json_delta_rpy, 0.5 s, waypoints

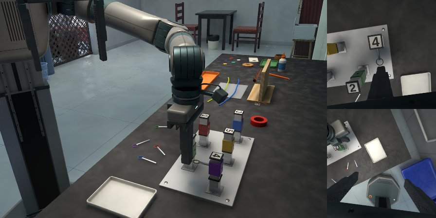R 598 117 364, 0 0 -100, 0 -100 0, 128. L 712 341 89, 0 0 -100, 57 -82 -1, 0. Camera 1206 5 505, -80 44 -41, 50 87 -3

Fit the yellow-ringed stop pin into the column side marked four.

{"right": {"position": {"x": -1.0, "y": -0.7, "z": 0.5}, "rotation": {"roll": 0.0, "pitch": -0.1, "yaw": 0.0}}, "left": {"position": {"x": 26.0, "y": 18.1, "z": 0.3}}}
